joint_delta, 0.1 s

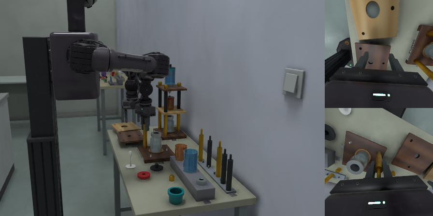R joints 83 -9 -103 81 -77 -5 152, 371 120 130, 0 0 -100, -47 88 0, 20. L joints 97 79 -124 119 -65 -12 38, 342 346 112, 0 0 -100, 100 1 0, 61. Torso joints 759. Base. Camera 56 -1367 602, 26 94 -23, 97 -26 1

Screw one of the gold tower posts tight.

R500499501500499500505511 B500500500
